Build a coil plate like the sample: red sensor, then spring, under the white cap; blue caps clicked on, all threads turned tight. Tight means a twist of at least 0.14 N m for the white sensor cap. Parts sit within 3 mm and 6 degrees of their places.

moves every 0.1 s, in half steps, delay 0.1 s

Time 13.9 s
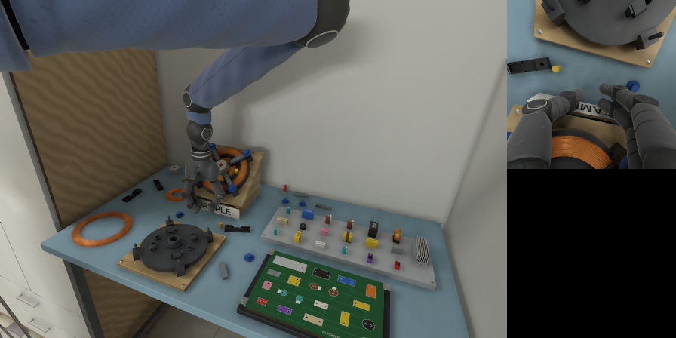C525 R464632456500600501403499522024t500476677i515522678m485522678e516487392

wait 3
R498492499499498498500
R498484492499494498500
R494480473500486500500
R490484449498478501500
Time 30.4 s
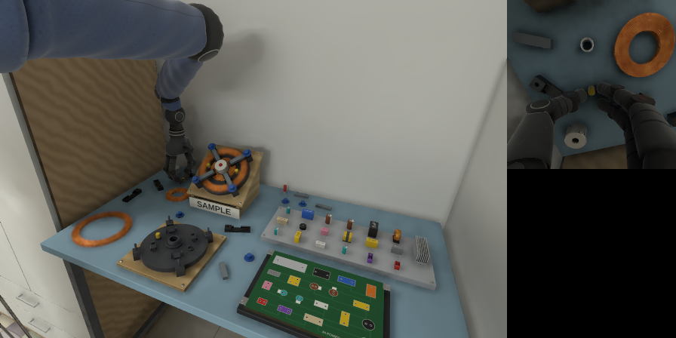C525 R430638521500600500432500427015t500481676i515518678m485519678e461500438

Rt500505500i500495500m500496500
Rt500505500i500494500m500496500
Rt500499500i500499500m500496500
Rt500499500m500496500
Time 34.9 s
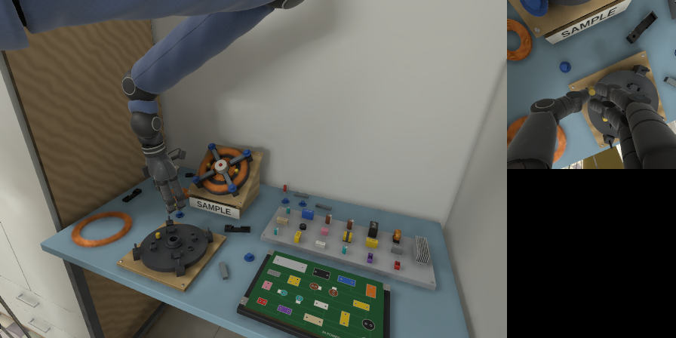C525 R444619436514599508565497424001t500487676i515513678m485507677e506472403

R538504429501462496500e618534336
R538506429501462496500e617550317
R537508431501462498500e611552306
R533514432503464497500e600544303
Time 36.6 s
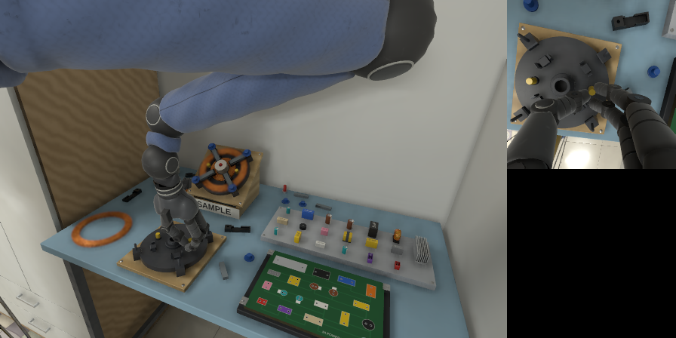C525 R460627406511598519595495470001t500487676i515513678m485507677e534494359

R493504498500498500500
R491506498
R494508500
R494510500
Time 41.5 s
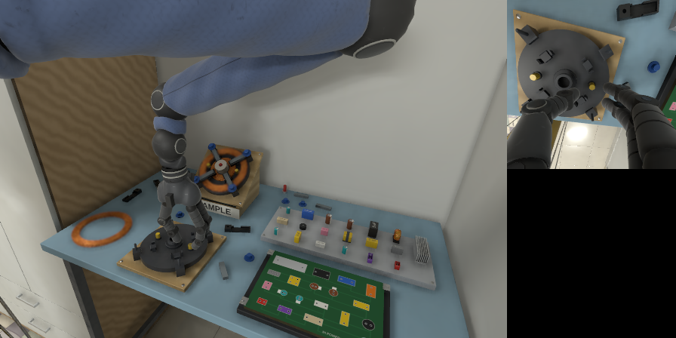C525 R460624406507600499596493473057t500459683i515537683m485538683e530488368

Ri500534494m500532494
Rt500484494
Rt500492497m500506498
Rm500502499
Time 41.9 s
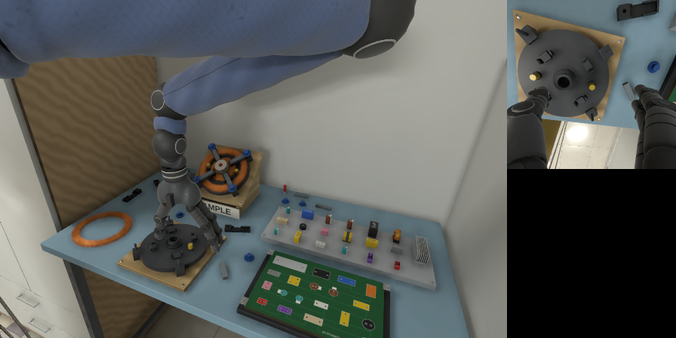C525 R460624406507600499596493473152t500411678i515588679m485589679e530488368

R496498501t500508500i500493499m500493499
R496494501t500513500i500489499m500489499
R493490504500504500500t500512500i500490499m500490499
R486490510500508500500t500510499i500490499m500490499
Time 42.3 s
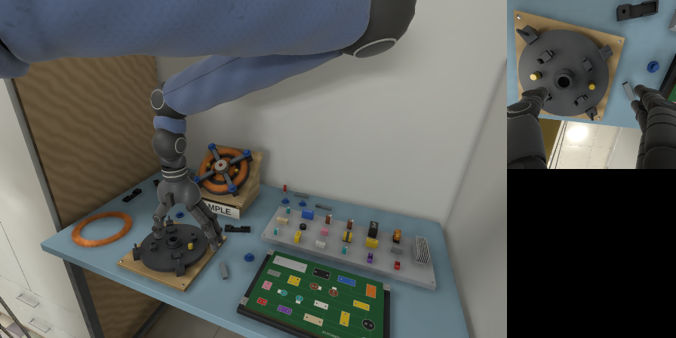C525 R460623406507600499596493473145t500415677i515582679m485583679e530488367

R479492514500514500500t500507500i500488500m500488500
R472494520498520501500t500507500i500488500m500488500
R467496524498524501500t500506500i500488500m500487500
R465498524500524500500t500507500i500488500m500488500
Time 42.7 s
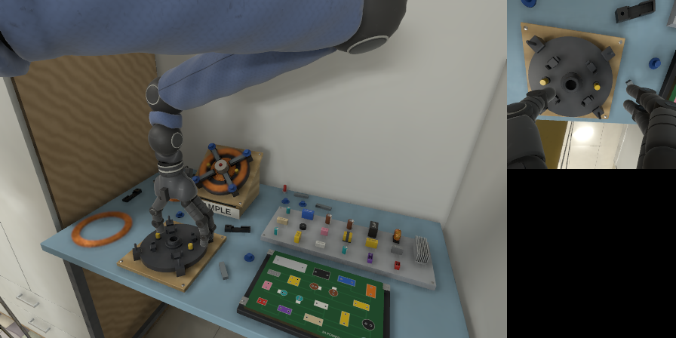C525 R456621409506600499593494463120t500426677i515569678m485569678e528487372

R465500524500526500500t500507500i500488500m500488500
R463500525500526500500t500508500i500488500m500488500
R463502525501526502500t500509500i500488499m500488499
R463502525501526502500t500509500i500488494m500488494e523506458
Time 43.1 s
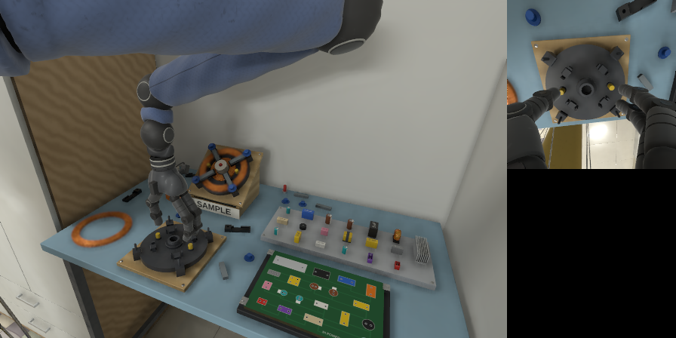C525 R449620414506600497584494446098t500434677i515554678m485554678e524488380

R466502526500526500500t500510500i500488488m500488488
R466502526500524500500t500510500i500487484m500487484
R465506524501526502500t500510499i500489488m500489488
R465504524502526501500t500512492i500491494m500491494
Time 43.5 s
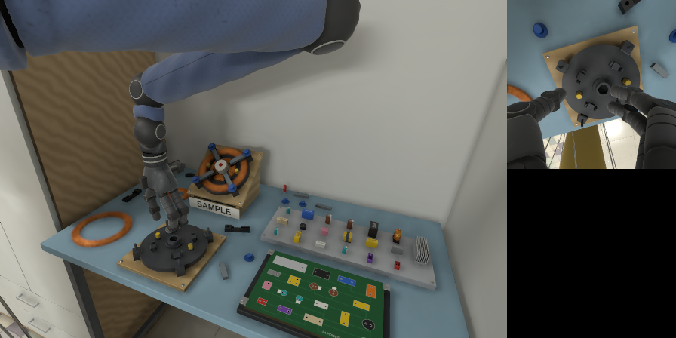C525 R442621419504600496572494431069t500446677i515537666m485537666e519489388

R465504524502526499500t500512486i500497498m500497498
R465504524500526500500t500512484i500497499m500497499
R466504526501526502500t500511489
R466506526501526502500t500508495i500498500m500498500
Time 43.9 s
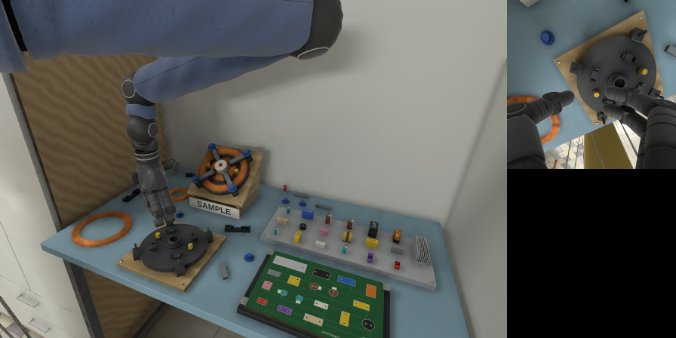C525 R435621424503600496556495418045t500462664i515530660m485530660e514492395

R465506524502526499500t500501504i500496499m500496499e529508463
R465506524502526499500t500494504i500499500m500499500e526506466
R463506525500526500500t500499499
R465506524500526500500t500503495i500503500m500503500
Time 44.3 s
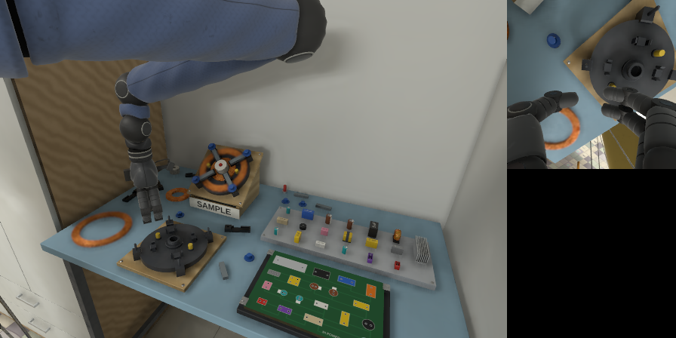C525 R428622430502600497539496408038t500466662i515527660m485527659e509494401

R465508524502524501500t500512493i500498498m500498498
R467508524502524501500t500500499i500500501m500500501
R467508524500526500500t500502500i500499500m500499500
R465508524500526500500t500498502i500501501m500501501
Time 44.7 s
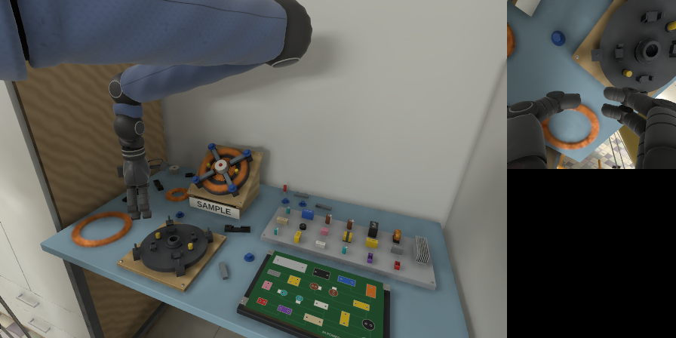C525 R421623435501600497521497402032t500473657i515527659m485527659e505498406

R464508527502526499500e527500471
R465508524502526499500e521478479
R465508524502526499500e518476482
R466510526502526499500e526492476
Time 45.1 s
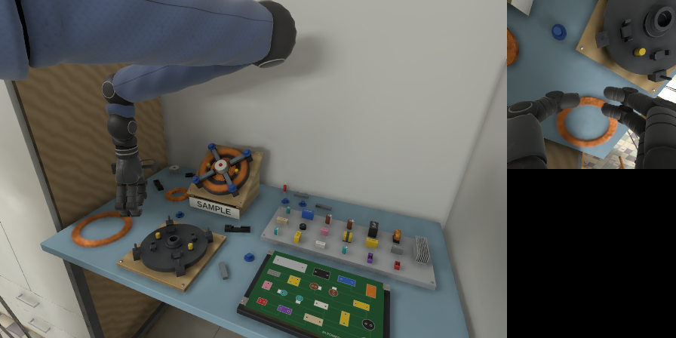C525 R414625440501600498501498400035t500471658i515528660m485528660e498498413

R467510524500526500500e533508470
R467510524501526502500e534512467
R465512524502526499500
R466512526502526499500
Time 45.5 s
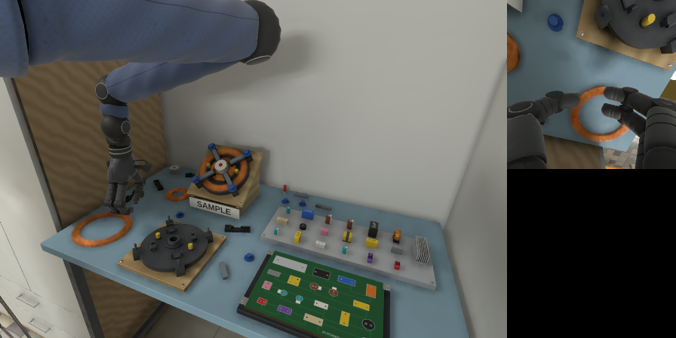C525 R407626445500600498481498402035t500471658i515528660m485528660e491498419

R465516524502526499500
R465514524502526499500
R467516524502524499500
R467518524502524499500
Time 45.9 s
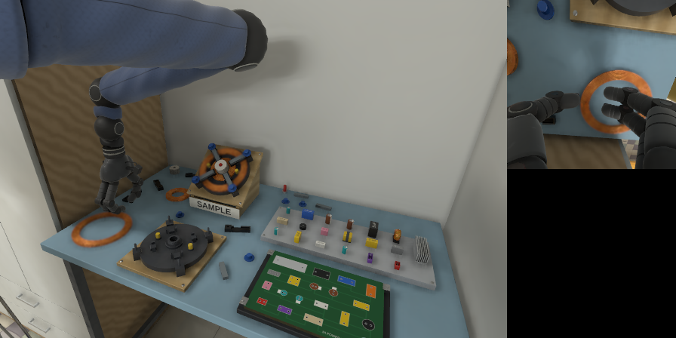C525 R399629451500600499462499408035t500471658i515528660m485528660e485503423

R472522520502522499500
R478526517500516500500
R484526511500510500500
R493524504
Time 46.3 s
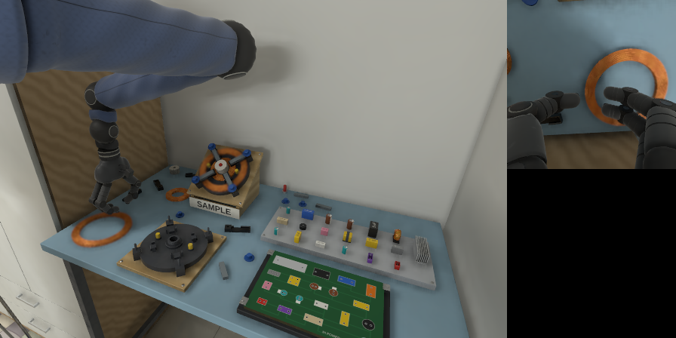C525 R394633455500600500448500415035t500471658i515528660m485528660e480508426

R498518501
R498514501
hold
R498506501
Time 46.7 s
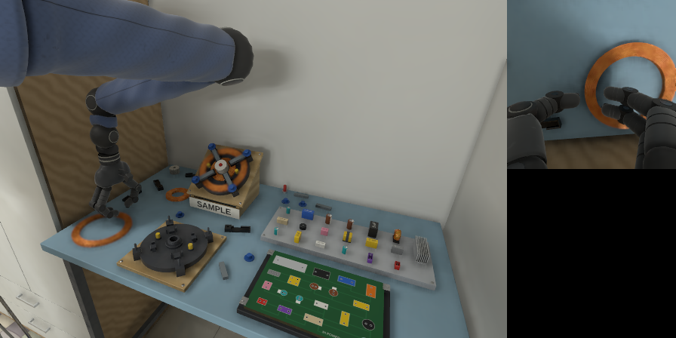C525 R393637456500600500446500416035t500471658i515528660m485528660e479511426

R498504501
hold
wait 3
R500502500
hold
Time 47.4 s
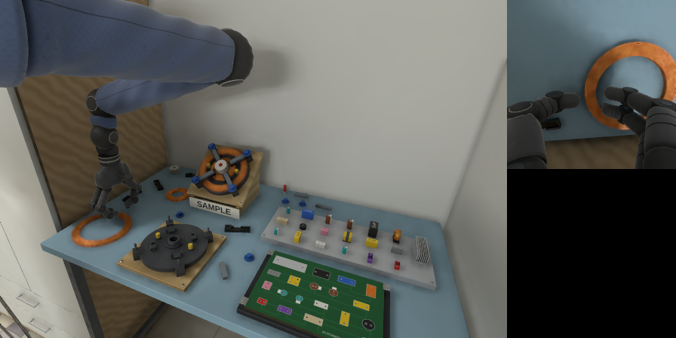C525 R393637456500600500446500416035t500471658i515528660m485528660e479512426

hold
hold
hold
R498504501
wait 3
R504510499
R507520496
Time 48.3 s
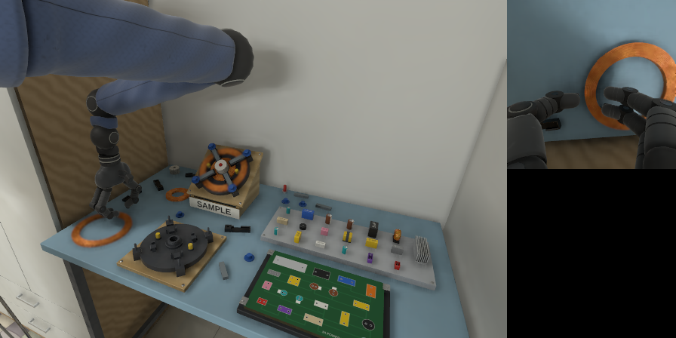C525 R393637455500600500446500416035t500471658i515528660m485528660e479512426

R505528496
R500528500e554506462
R499522502
R499516502
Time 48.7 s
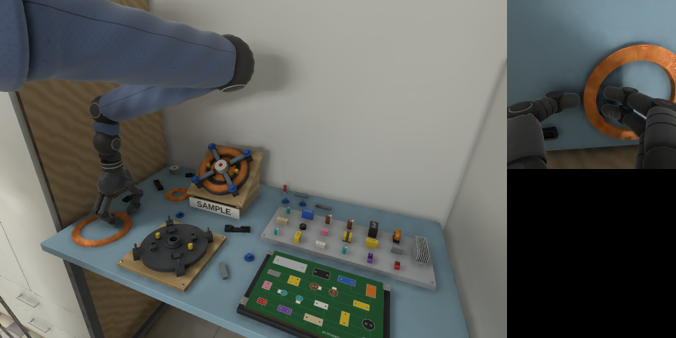C525 R394642455500600500446500416035t500471658i515528660m485528660e479514426

hold
hold
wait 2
Rt500505500i500496500m500496500
hold
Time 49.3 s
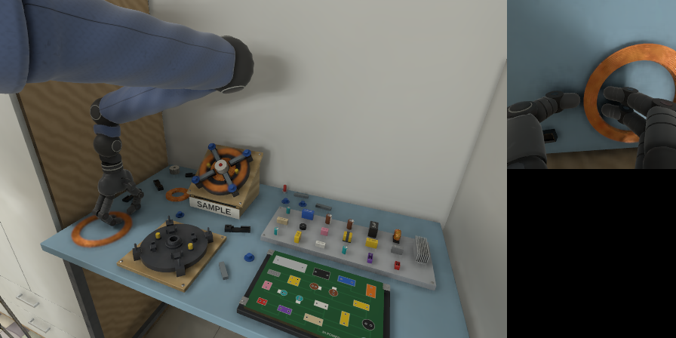C525 R394643455500600500446500416035t500471658i515528660m485528660e479515426

Rt500505500i500496500m500496500
Ri500496501m500496501
R498504501t500502501i500496501m500496501
Rt500502500i500495500m500496500
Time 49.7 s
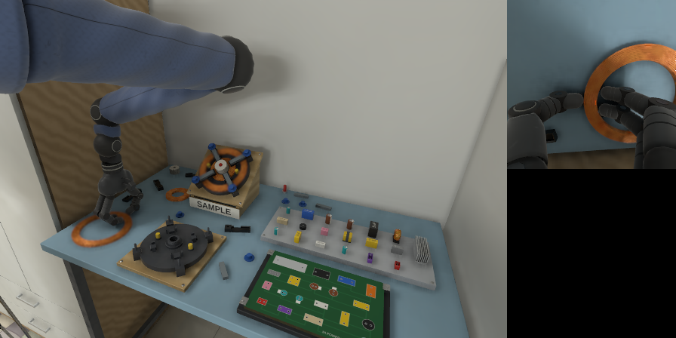C525 R394643455500600500446500416024t500476658i515523660m485523660e479515426

Rt500503500i500495500m500495500
Rt500503500i500495500m500495500
Rt500499500i500499500m500500501
Rt500505497i500495498m500496498
Rt500512492i500490494m500490494
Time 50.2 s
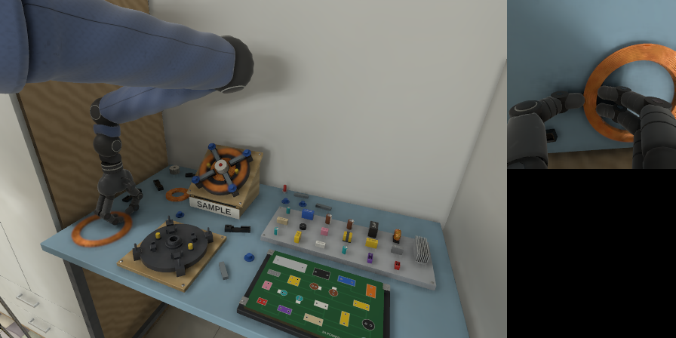C525 R394643455500600500446500416019t500477659i515519660m485519660e479515426

Rt500518490i500486492m500486492
Rt500516491
R498498501t500518491i500484493m500485493
R498494501
R498486501i500484492
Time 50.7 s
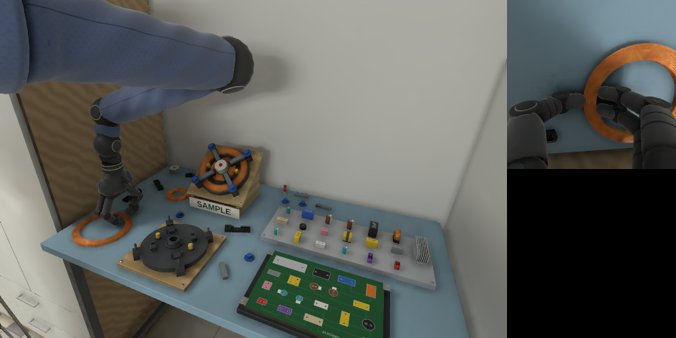C525 R394643455500600500446500416017t500479658i515518660m485518660e479515426

R498482501i500484491m500484491
R498478501
R498474501
R498470501
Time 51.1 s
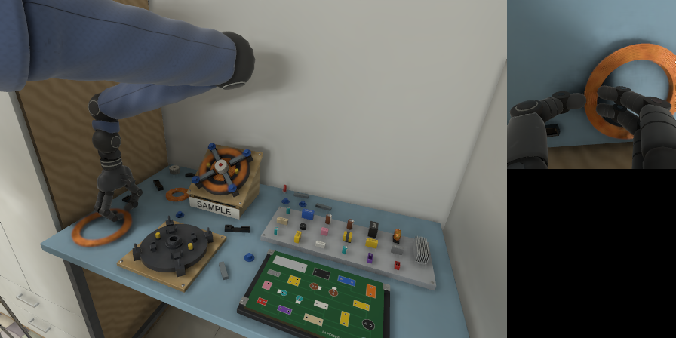C525 R394639455500600500446500416016t500480658i515518661m485519661e480512426

R498470501
R499470502
R498474501
R498482501t500515492i500482489m500482489
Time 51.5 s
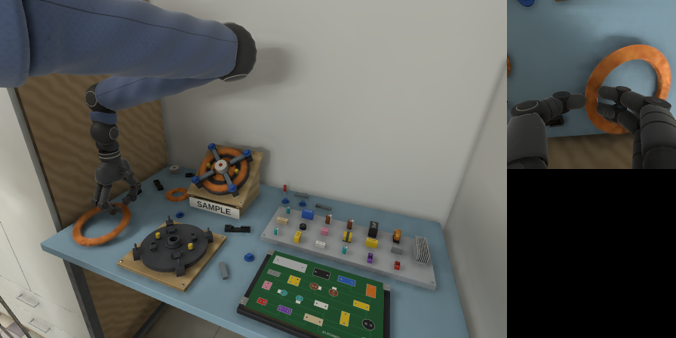C525 R394632455500600501446500416016t500481657i515519662m485519662e480508426

R498490501
R499494502
hold
hold
